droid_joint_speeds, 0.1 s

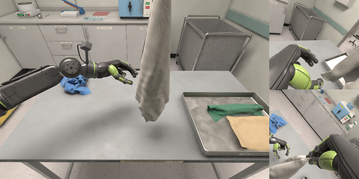R joints 136 15 -70 55 95 -105 28, 457 -69 1382, 1 1 -100, 94 35 1, 0, tips 15 46 125, 27 51 126, 5 51 127, -10 43 56, -22 42 51. L joints 76 44 -74 97 108 -33 43, 523 12 1032, -26 -85 -46, -96 29 0, 40, tips 15 -20 124, 24 -74 126, 6 -74 126, -10 -40 66, -21 -39 59. Torso joints 371. Base. Head 0 42. Camera 106 1 1346, 74 0 -67, 0 -100 0

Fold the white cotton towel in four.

[-0.01, 0.01, 0.00, 0.03, 0.00, 0.00, 0.01, 1.00, 0.000, 0.000, 0.000, 0.000, 0.000, 0.000, 0.000, 0.000, 0.000, 0.000, 0.000, 0.000, 0.000, 0.000, 0.000, -0.05, -0.33, 0.12, -0.60, 0.82, -0.58, -1.10, 0.58, 0.000, 0.000, 0.000, 0.000, 0.000, 0.000, 0.000, 0.000, 0.000, 0.000, 0.000, 0.000, 0.000, 0.000, 0.000, 0.003, 0.000, 0.000, 0.00, 0.00, 0.00]
